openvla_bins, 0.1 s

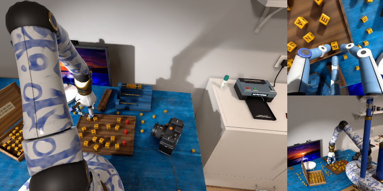R -275 89 879, -12 72 68, -57 -61 55, 25, tips 0 -20 147, 18 10 147, -18 11 146. Base. Camera 731, 3 -73 -68

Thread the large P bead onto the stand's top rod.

128 129 129 128 128 128 46 128 128 128 128 128 128 128 128 128 128 128 128
